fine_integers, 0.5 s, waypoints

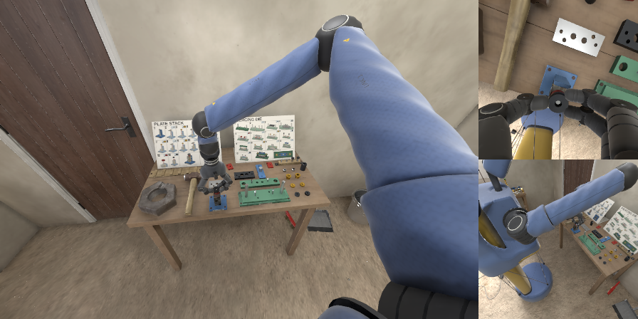R 667 -41 903, 0 -2 -100, 15 -99 2, 23, tips 0 -26 159, 15 19 160, -15 20 160. Base. Head -14 38. Camera 141 -25 1500, 76 -19 -62, -24 -97 0
66746,-4096,90292,31113,2400,16,2275,0,-2563,15857,1517,1948,15968,-1517,1977,16034,0,0,0,-2434,6635

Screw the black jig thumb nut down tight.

66744,-4066,90297,28315,-13236,-257,815,0,-1838,15517,1517,1372,15674,-1517,1266,15760,2,6,1,-2430,6638
